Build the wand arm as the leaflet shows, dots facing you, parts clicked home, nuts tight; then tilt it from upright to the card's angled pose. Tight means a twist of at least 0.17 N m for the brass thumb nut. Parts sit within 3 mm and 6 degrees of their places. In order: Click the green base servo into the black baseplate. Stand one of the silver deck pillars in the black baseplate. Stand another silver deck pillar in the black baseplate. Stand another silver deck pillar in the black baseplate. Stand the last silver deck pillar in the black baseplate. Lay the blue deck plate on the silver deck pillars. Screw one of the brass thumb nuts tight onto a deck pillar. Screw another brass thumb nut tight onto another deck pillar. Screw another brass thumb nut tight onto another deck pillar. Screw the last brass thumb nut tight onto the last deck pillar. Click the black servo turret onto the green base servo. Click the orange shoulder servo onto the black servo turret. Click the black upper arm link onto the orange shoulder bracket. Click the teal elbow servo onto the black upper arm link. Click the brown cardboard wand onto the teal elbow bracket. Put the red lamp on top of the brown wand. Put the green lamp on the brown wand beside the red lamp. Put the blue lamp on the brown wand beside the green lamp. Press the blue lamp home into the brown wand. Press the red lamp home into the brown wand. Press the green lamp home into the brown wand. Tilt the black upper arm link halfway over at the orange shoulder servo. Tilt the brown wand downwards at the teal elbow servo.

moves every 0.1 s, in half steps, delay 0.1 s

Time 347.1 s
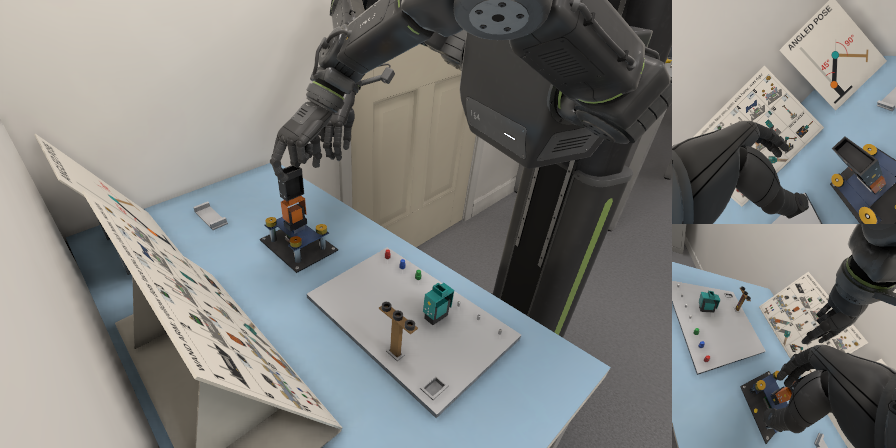C535 R501589441500600501459501409037t513514605i520564605m505564605r491534555l482532550e512529537 L482583412500600502583499556055t512495604i520427606m506427605r492466554l482467549e545509372

R572524377498450499500e449496371 L562488368498514499500e588510373
R572524377498450499500e456504367 L562490368498516499500e597516378
R574526377498450499500e463510365 L562492368498516499500e605526384
R572526377498450499500e472520363 L561494370498514499500e611550384
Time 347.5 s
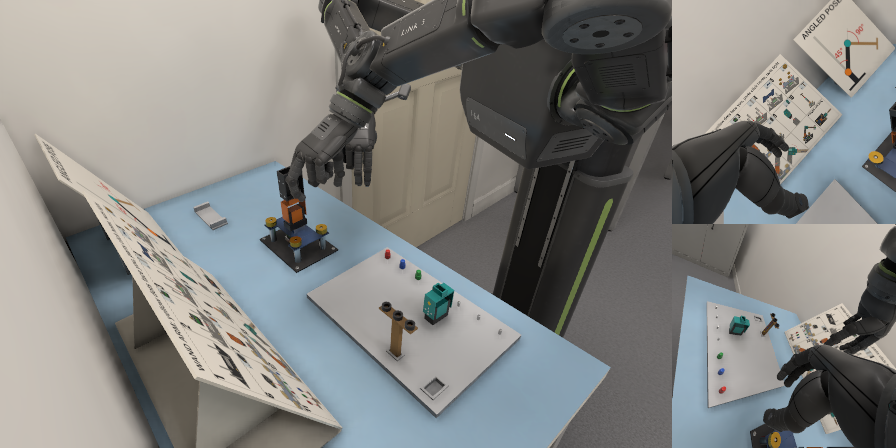C535 R512593421500600501486501401037t513514605i520564605m505564605r491534555l482532550e504527517 L491581390500600502587499549055t512495604i520427606m506427605r492466555l482467550e559509351

R571530379498450499500e480528364 L561496370498514499500
R571530379498450499500e488536364 L561498370498514499500e622580399
R571534379498450499500e496548366 L561498370498514499500e624590412
R571536381496450499500e504560366 L561500370498514499500e627600425
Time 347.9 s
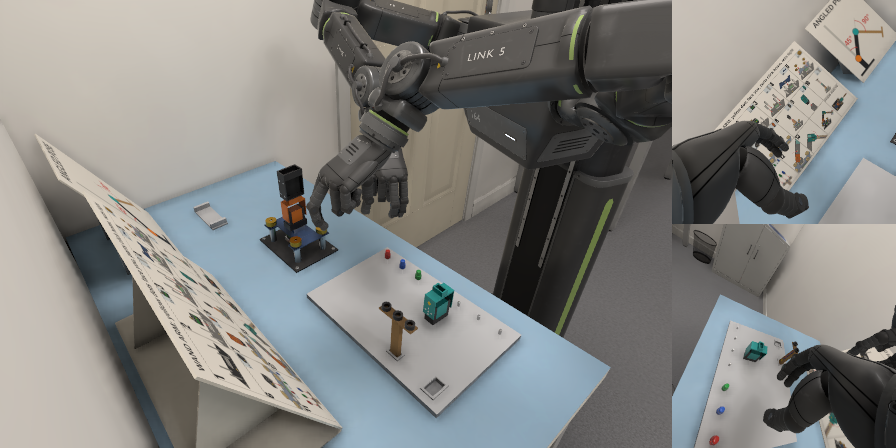C535 R523598401500600501514501401037t513514605i520564605m505564605r491534555l482532550e500530495 L501580369500600501591500541055t512495604i520427606m506427605r492466555l482467550e578518333

R568542382496450499500e513572371 L561502372498514499500e624600443
R568546384496450499500e520588375 L561506372498514499500e617604460
R559550400498452499500e526604391 L555510385498514499500
R546552424498456499500e525612418 L547516405498512499500e580576487
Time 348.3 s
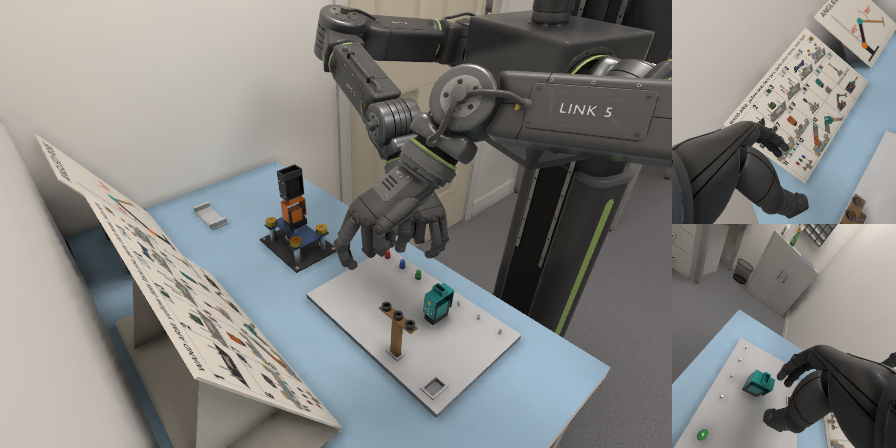C535 R534605382500600501541501409037t513514605i520564605m505564605r491534555l482532550e501540473 L511581348500600501594500534055t512495604i520427606m506427605r492466555l482467550e599534322

R530548452498466501500e521600448 L532518436496510499500
R517536478e514576473 L517518467
R508526494e507544490 L507516490
hold
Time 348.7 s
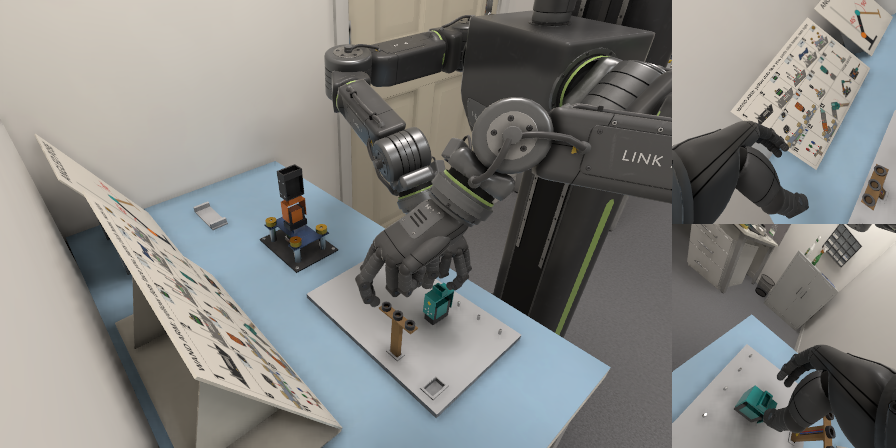C535 R539612374500600501557501418037t513514605i520564605m505564605r491534555l482532550e505556462 L516584337500600500596500528055t512495604i520427606m506427605r492466555l482467550e610545320

L502504501500500500500
hold
hold
hold
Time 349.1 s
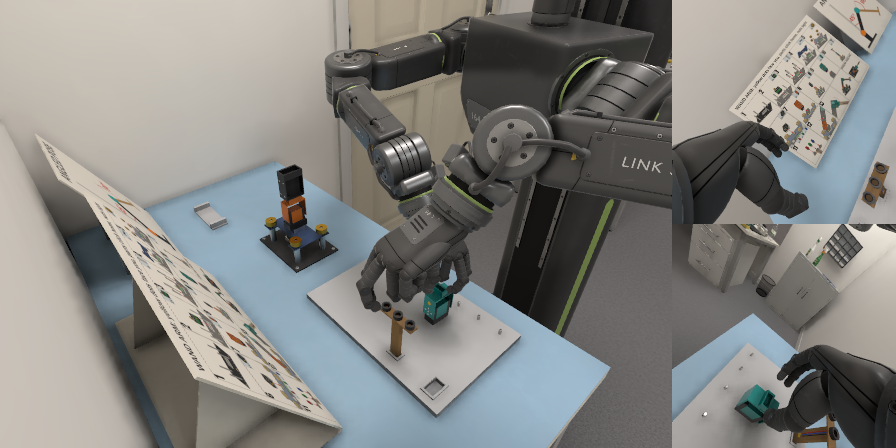C535 R539614373500600500557500418037t513514605i520564605m505564605r491534555l482532550e505559462 L516585336500600500596500528055t512495604i520427606m506427605r492466555l482467550e610546320

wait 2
L501498504
R501498504 L500496506
hold
L500498506
L501498504
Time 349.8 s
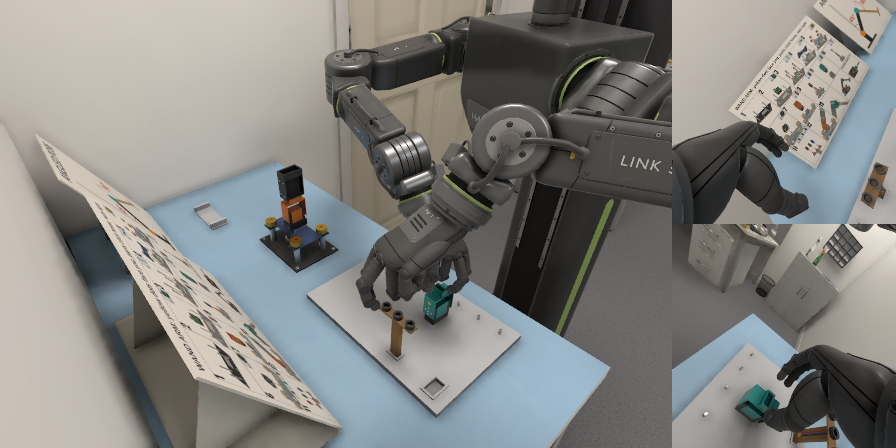C535 R539614374500600500557500418037t513514605i520564605m505564605r491534555l482532550e505559462 L516585337500600500596500528055t512495604i520427606m506427605r492466555l482467550e610545320

hold
hold
R501524502e504536501
R499550502499500498500e509572505
R499568502e513588506
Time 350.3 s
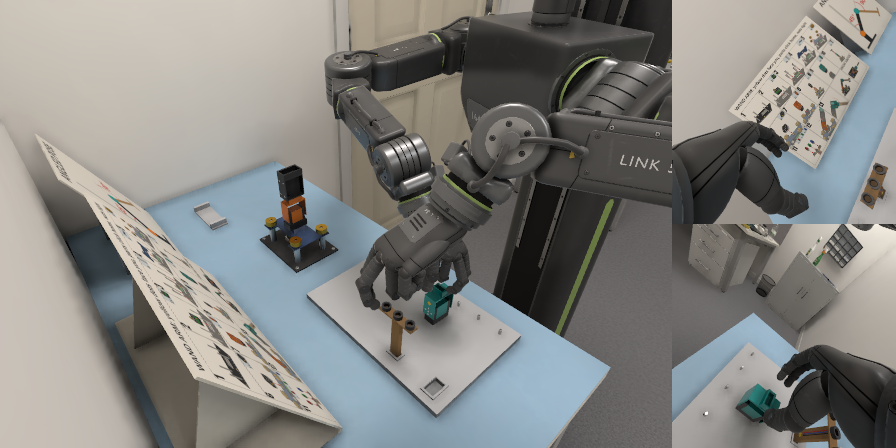C535 R539615374500600500557500418037t513514605i520564605m505564605r491534555l482532550e505559463 L516585337500600500596500528055t512495604i520427606m506427605r492466555l482467550e610545320

R499570502e517586505
R501560502e518570503
R503546503e516554502
R503528503e510534501
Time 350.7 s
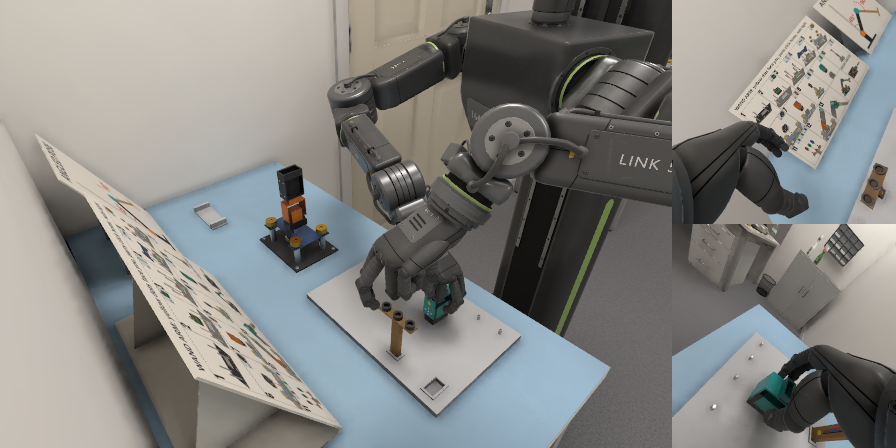C535 R539626374501600500557499418037t513514605i520564605m505564605r491534555l482532550e507573464 L516585337500600500596500528055t512495604i520427606m506427605r492466555l482467550e610545320

R501514502
hold
hold
hold
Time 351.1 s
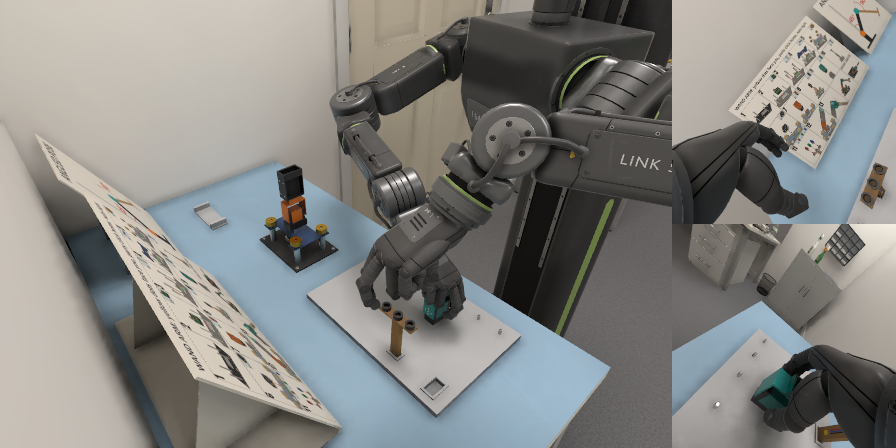C535 R539628374501600499557499418037t513514605i520564605m505564605r491534555l482532550e508577464 L516585337500600500596500528055t512495604i520427606m506427605r492466555l482467550e610545320

Rt500506500i500495500m500495500
R501502504
Rm500495500
Rt500505500i500495500m500495500
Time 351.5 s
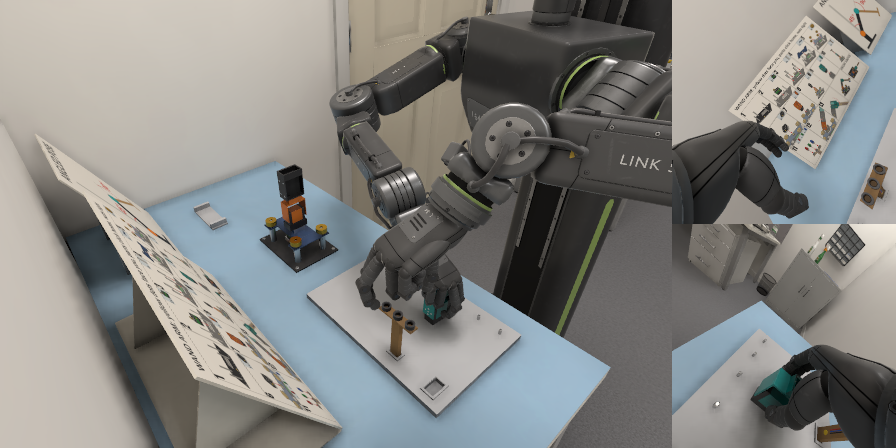C535 R539628374501600499557499418028t513519605i520559605m505559605r491534555l482532550e508577464 L516585337500600500596500528055t512495604i520427606m506427605r492466555l482467550e610545320

Rt500505500m500495500
Rt500505500i500495500m500495500
Rt500505500i500495500m500495500
Rt500499500i500495500m500495500
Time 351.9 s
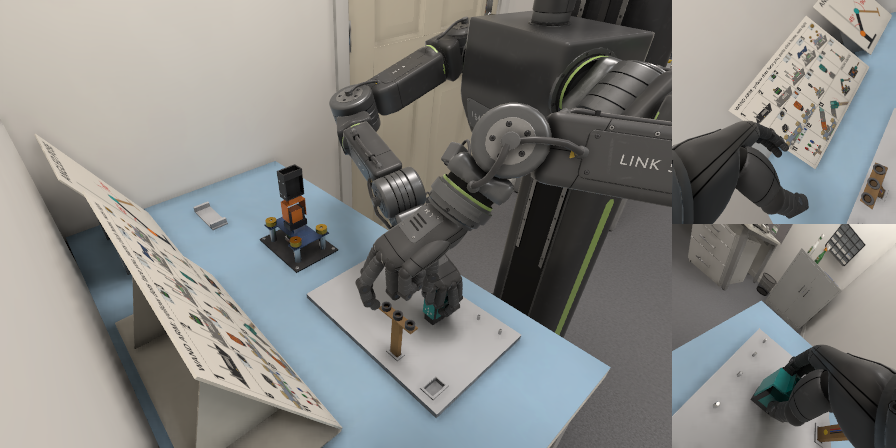C535 R539628374500600499557499418019t513523605i520555605m505554606r491534555l482532550e508577464 L516585337500600500596500528055t512495604i520427606m506427605r492466555l482467550e610545320

Rt500502499i500499500m500499499
Rt501510497i499497499m500496498l500500499
Rt502518495i499495498m500494497r500500498l500500498
Rt502520493i499492497m500491496
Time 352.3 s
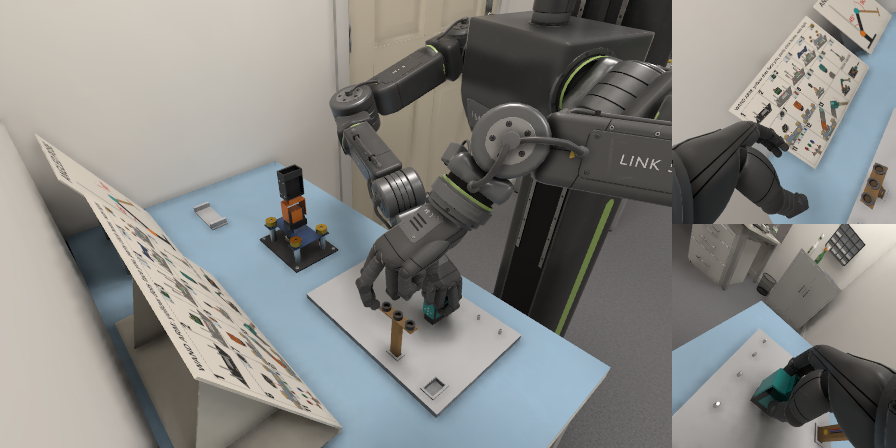C535 R539628374501600499557499418017t513524605i520553605m505553605r491534555l482533549e508577464 L516585337500600500596500528055t512495604i520427606m506427605r492466555l482467550e610545320

R501498502r500500498l501500498
R501490502r500500498l501501498
R501476502r500500498
R501458502t501518494i499491497r500500498l500500498
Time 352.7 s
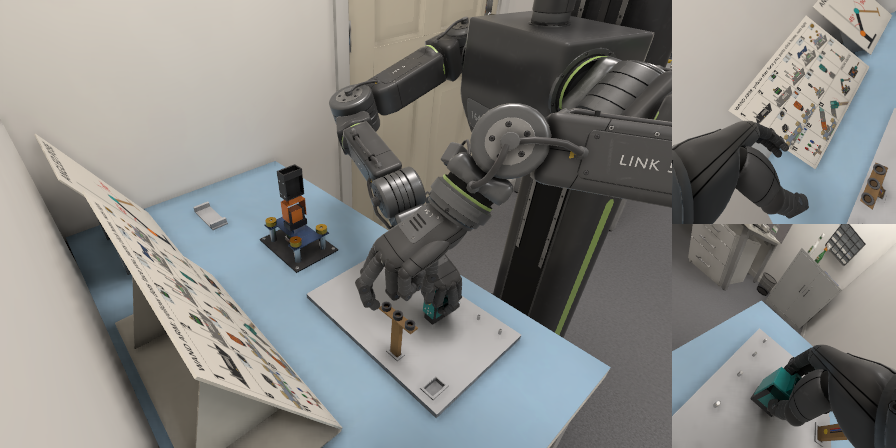C535 R539628374501600500557499418015t514525604i520553605m506553605r491534552l483533547e508577464 L516585337500600500596500528055t512495604i520427606m506427605r492466555l482467550e610545320

R501448504500506500500r500500498l500500498
R499446504500516500500
R493448509500528500500r500500498l500501498
R490450514500540500500
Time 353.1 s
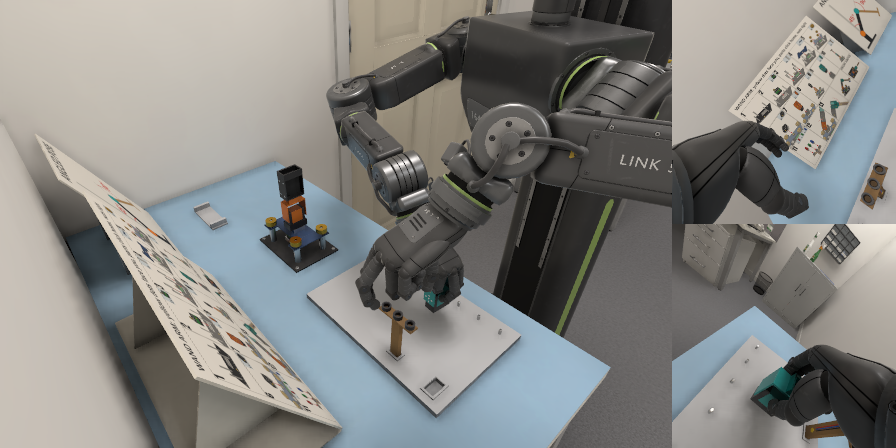C535 R538620374501600500553499415015t513525604i520553605m506553605r492534550l482533545e507573465 L516585337500600500596500528055t512495604i520427606m506427605r492466555l482467550e610545320

R482450520500546500500
R477450523500550500500r500501498l500501499
R474454526500550500500
R471456529500550500500
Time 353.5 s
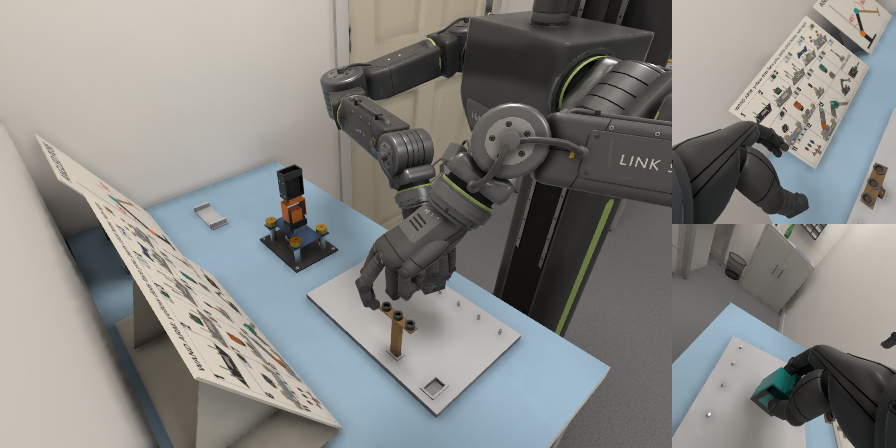C535 R535613377500600500530500405015t513525604i520553605m506553605r492534548l482535543e503568469 L516585337500600500596500528055t512495604i520427606m506427605r492466555l482467550e610545320

R469460531500550500500e486470529
R468460533500550500500e485468531
R466464534500552500500e488474528
R466464534499552502500r500501499
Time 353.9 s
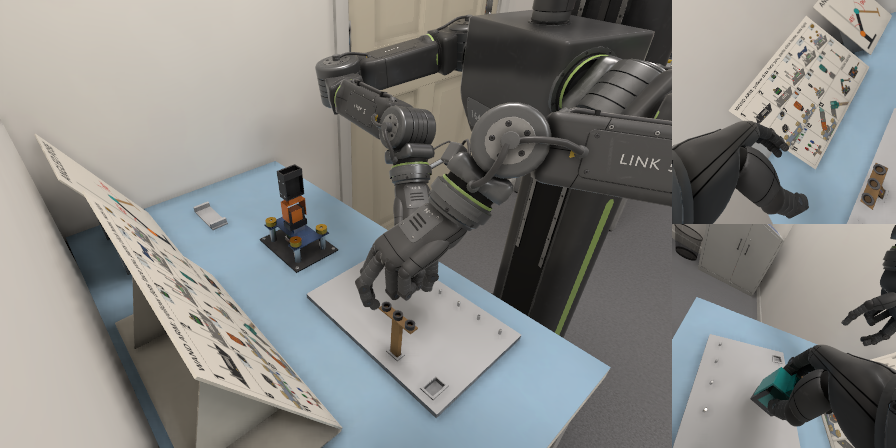C535 R530606381500600499502499400015t513525604i520553605m506553605r492535547l482535543e501563474 L516585337500600500596500528055t512495604i520427606m506427605r492466555l482467550e610545320

R466466534499552502500
R463466535499550502500
R463468535500550500500e492468521
R463470535500550500500e493446517
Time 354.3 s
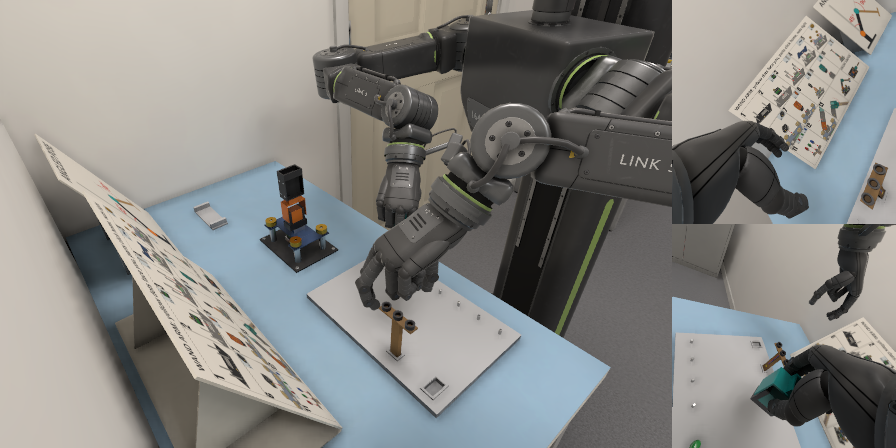C535 R524601387500600499473499404015t513525604i520553605m506553605r492536547l482535543e499560478 L516585337500600500596500528055t512495604i520427606m506427605r492466555l482467550e610545320

R463472537500550500500e496424515
R463470537502550501500e498414514
R463472537502552501500e506404508
R463472537502552501500e510402507
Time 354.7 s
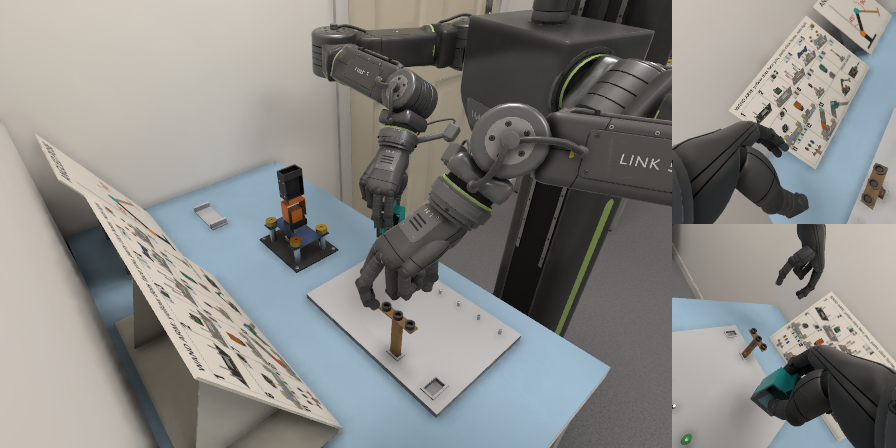C535 R518597392500600499447499415015t513525604i520553605m506553605r492536547l482535543e498550482 L516585337500600500596500528055t512495604i520427606m506427605r492466555l482467550e610545320

R463474537500552500500e515406506
R461472537500550500500e519408505
R460474539499550502500e524410503
R460474539501550502500e530412498
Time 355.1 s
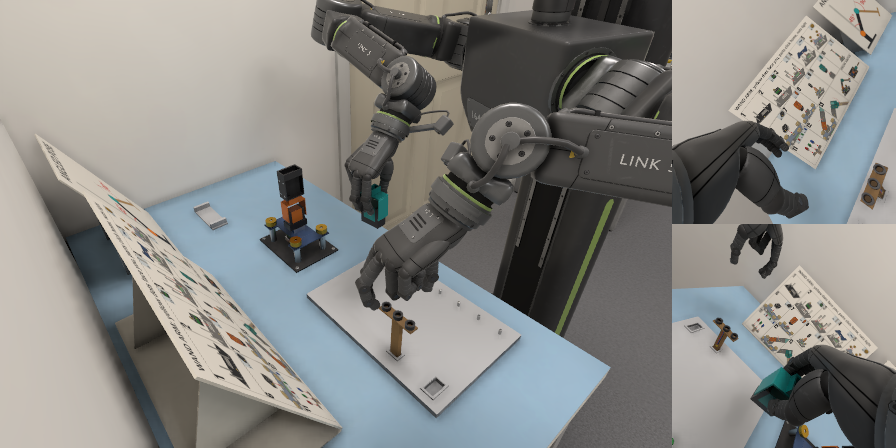C535 R511593398500600499425499434015t513525604i520553605m506553605r492536547l482535543e500535483 L516585337500600500596500528055t512495604i520427606m506427605r492466555l482467550e610545320

R460474539502552501500e535412495
R460474539502552501500e540416492
R460474539500552500500e537428494
R460476539499550502500e537436494
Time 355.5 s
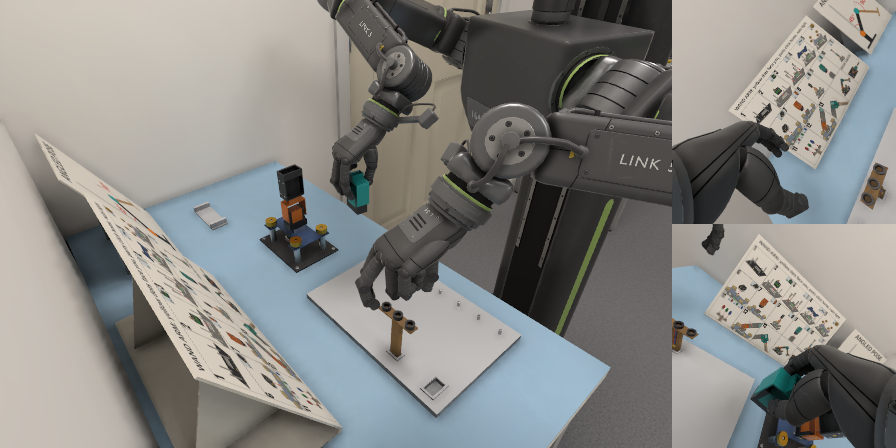C535 R505589404499600500409499458015t513525604i520553605m506553605r492536547l482535543e505520483 L516585337500600500596500528055t512495604i520427606m506427605r492466555l482467550e610545320

R460478539499550502500e535446493
R460478539502550501500e536448489
R460478539502552501500e534456489
R460478539500552500500e528464489
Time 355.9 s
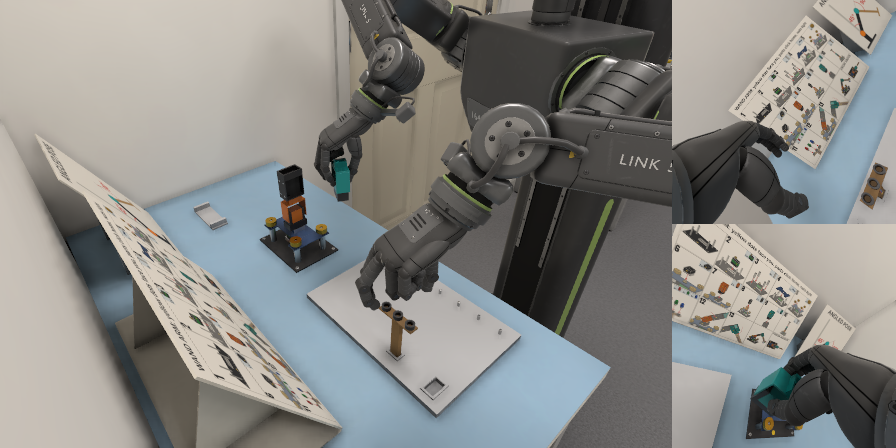C535 R498585410499600500401499485015t513525604i520553605m506553605r492536547l482535543e511511482 L516585337500600500596500528055t512495604i520427606m506427605r492466555l482467550e610545320

R460480539499550502500e530466488
R458478540499550502500e524474488
R460480541502550501500e517482490
R460480541502552501500e518482486
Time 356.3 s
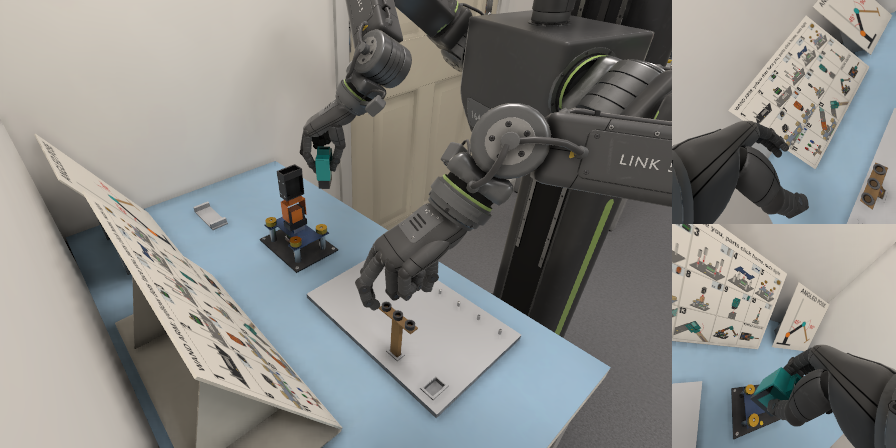C535 R491582416499600500401499513015t513525604i520553605m506553605r492536547l482535543e516505481 L516585337500600500596500528055t512495604i520427606m506427605r492466555l482467550e610545320

R460482541502552501500e519484483
R458482540499552502500e514490485
R460484541499550502500e513492485
R458484540499550502500e516492480
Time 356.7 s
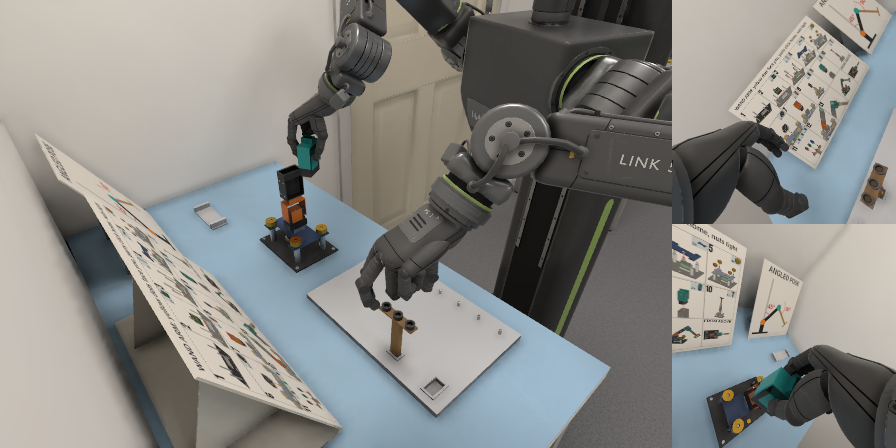C535 R484580422499600501409499542015t513525604i520553605m506553605r492536547l482535543e518502479 L516585337500600500596500528055t512495604i520427606m506427605r492466555l482467550e610545320

R458486540500550500500e510498480
R458488540502550501500e503504482
R466490534502542501500e498508485
R479494523
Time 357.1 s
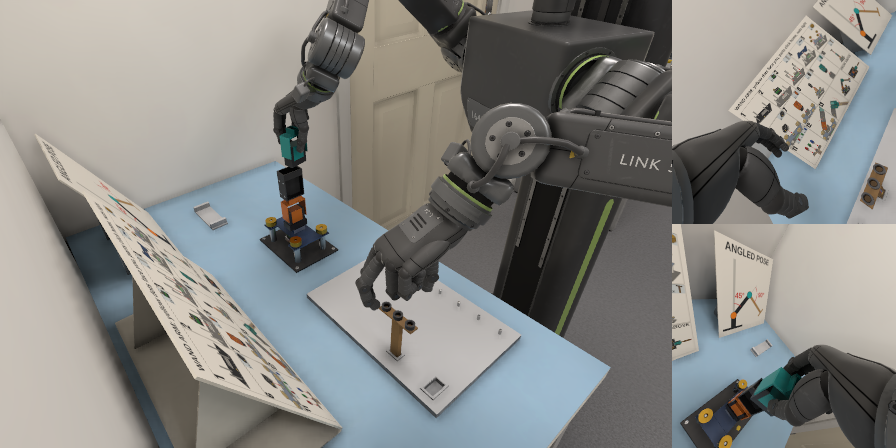C535 R477578428499600501424499565015t513525604i520553605m506553605r492536547l482535543e520501477 L516585337500600500596500528055t512495604i520427606m506427605r492466555l482467550e610545320

R492496512499512502500
R498498506499504502500
R501498502
hold
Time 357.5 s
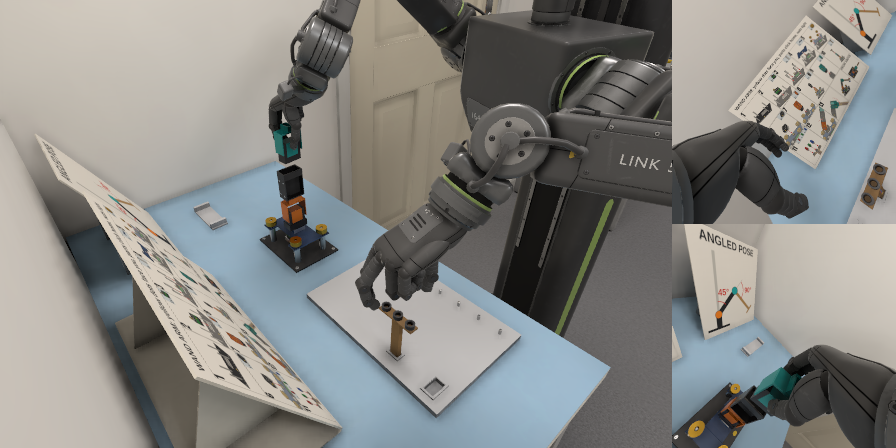C535 R475577430499600501430498571015t513525604i520553605m506553605r492536547l482535543e520502476 L516585337500600500596500528055t512495604i520427606m506427605r492466555l482467550e610545320

R501500502500502500500
R496502507500510500500e504502487
R490504512500520500500e506504479
R490510512500520500500
R495516509
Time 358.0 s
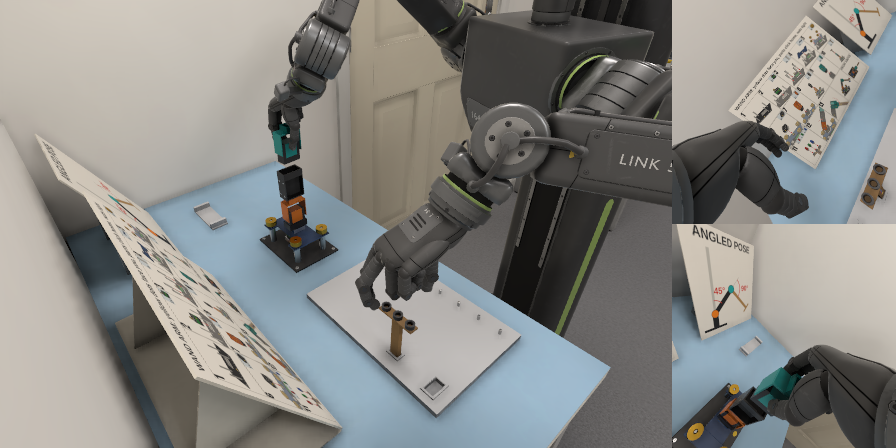C535 R474578431499600501433498574015t513525604i520553605m506553605r492536547l482535543e520502475 L516585337500600500596500528055t512495604i520427606m506427605r492466555l482467550e610545320

R498520506
R501518504
Re489510501
hold
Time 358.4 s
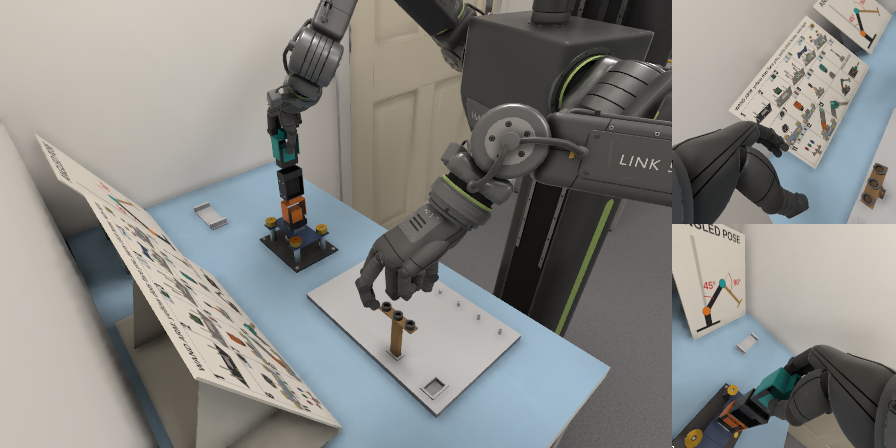C535 R473581431499600501438498578015t513525604i520553605m506553605r492536547l482535543e520503473 L516585337500600500596500528055t512495604i520427606m506427605r492466555l482467550e610545320

R501500502
hold
hold
hold
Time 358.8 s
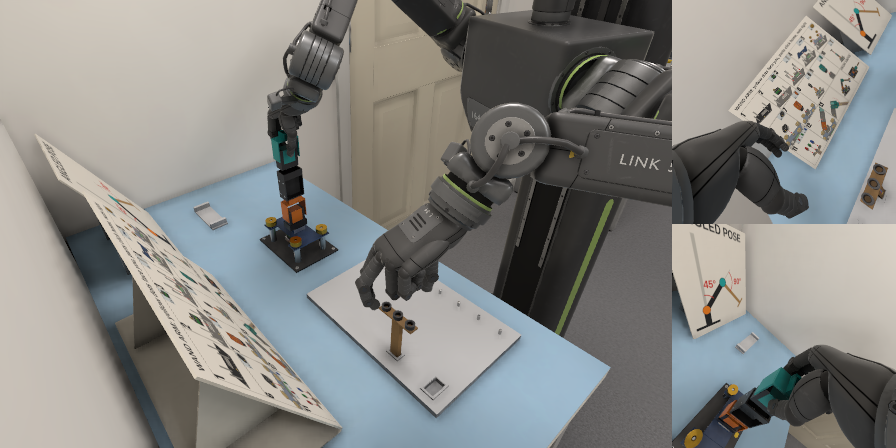C535 R473581431499600502438498578015t513525604i520553605m506553605r492536547l482535543e519504473 L516585337500600500596500528055t512495604i520427606m506427605r492466555l482467550e610545320

R504500501500498500500
R506502502501498498500
R506506502
R503508503
R501514502
R501518502
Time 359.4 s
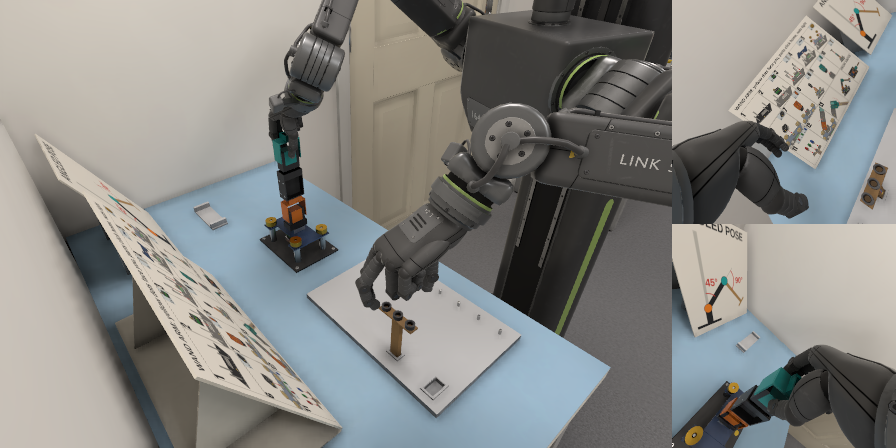C535 R474582431500600502437498578015t513525604i520553605m506553605r492536547l482535543e519504473 L516585337500600500596500528055t512495604i520427606m506427605r492466555l482467550e610545320

R501520502e486516498
R501518502e485516500
hold
hold
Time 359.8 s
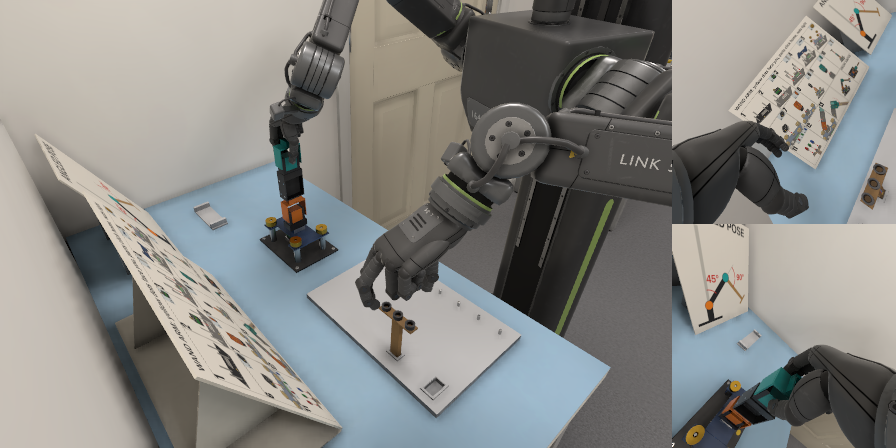C535 R474586431500600502437498578015t513525604i520553605m506553605r492536547l482535543e517506473 L516585337500600500596500528055t512495604i520427606m506427605r492466555l482467550e610545320

hold
R501502502
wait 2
R501504502t502526489i498487495m499487494
R501506502t503531486i497485494m499485493
R501510502
R501516502i497485494m498485493
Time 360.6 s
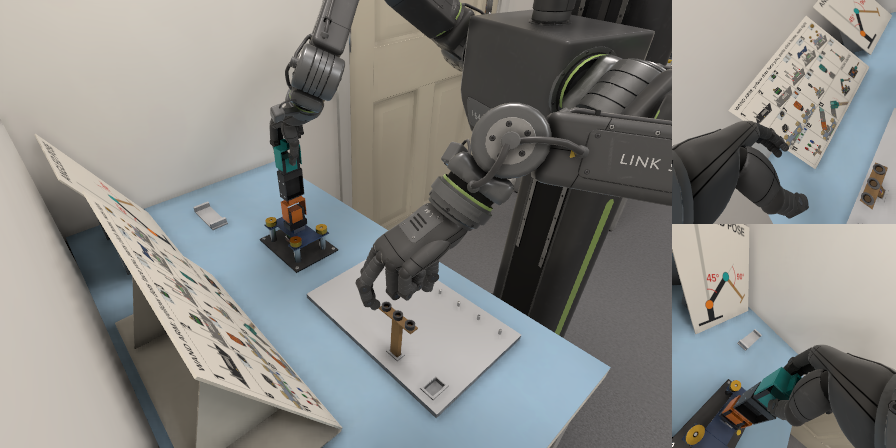C535 R474586431500600502437498578014t514525604i520552605m506552605r492536547l482535543e516507473 L516585337500600500596500528055t512495604i520427606m506427605r492466555l482467550e610545320

R501520502
R499522502
hold
Rt503532485
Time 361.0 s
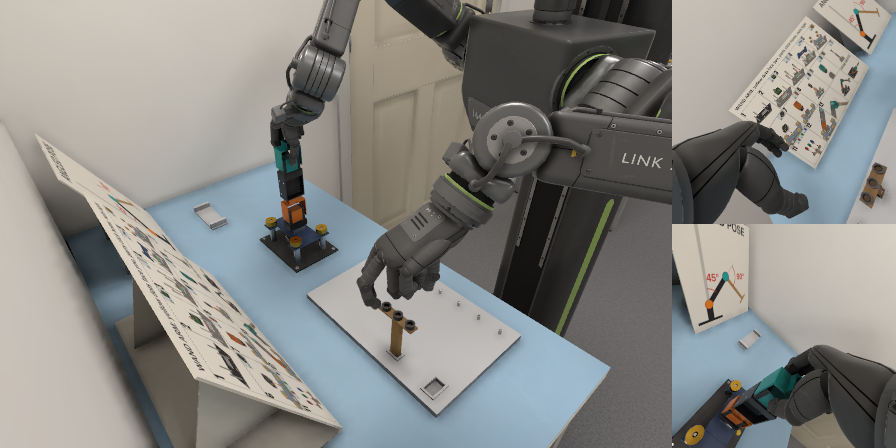C535 R474586432500600502437498577014t514526604i520552605m506552605r492536547l482535543e516507473 L516585337500600500596500528055t512495604i520427606m506427605r492466555l482467550e610545320

R500512500
R500504500
R501496502
R501492502
